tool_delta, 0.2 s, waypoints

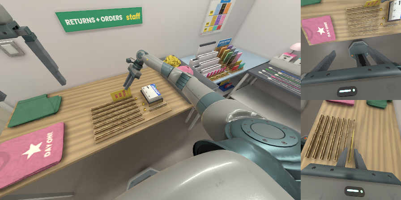R -190 516 592, -54 79 -29, -45 2 89, 27. L -325 184 209, 0 100 0, 89 0 46, 128. Base. Camera 1463, 0 75 66, 100 0 0

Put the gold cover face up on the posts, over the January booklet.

R484501525499499500500 L500500500 B500500500
